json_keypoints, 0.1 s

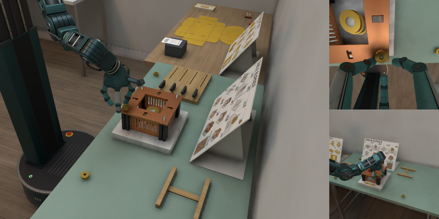R 538 -215 142, 0 0 -100, -54 -84 0, 43, tips 0 -30 153, 25 15 152, -26 15 153. Base. Camera 933 -936 768, -23 75 -62, 94 33 5
{"arm": {"points": [537.7, -214.3, 262.3, 554.8, -188.1, 142.3, 521.2, -241.0, 142.3], "thumb": [0.0, -30.0, 152.6], "index": [25.5, 14.7, 152.4], "middle": [-25.6, 14.8, 152.6]}, "base": [0.0, 0.0, 0.000]}

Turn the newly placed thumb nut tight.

{"arm": {"points": [558.0, -225.2, 261.8, 574.9, -198.8, 141.8, 541.2, -251.8, 141.8], "thumb": [0.0, -29.9, 152.6], "index": [26.1, 15.2, 152.2], "middle": [-25.7, 14.8, 152.5]}, "base": [0.1, 0.0, 0.001]}
